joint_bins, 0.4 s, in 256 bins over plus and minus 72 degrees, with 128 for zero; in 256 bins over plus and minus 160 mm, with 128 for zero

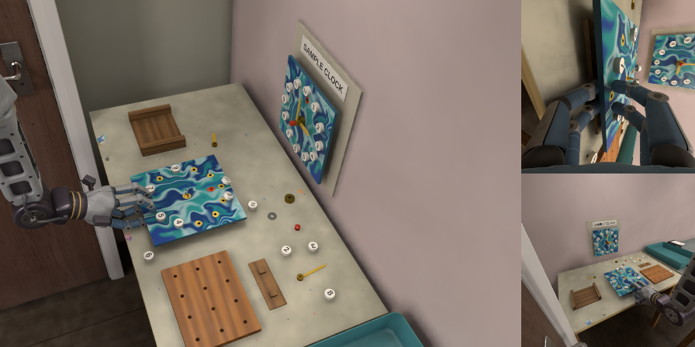R joints -56 46 133 56 -64 -1, 731 316 831, 90 0 -44, 44 1 90, 10, tips 19 -13 146, 18 13 143, -18 12 142, -18 -13 147. Torso joints 371. Base. Camera 630 -411 1723, 32 60 -73, 91 -40 7

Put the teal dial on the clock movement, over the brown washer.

124 127 131 131 127 130 22 128 128 128 128 127 128 128 127 128 128 129 129 128 128 128 128
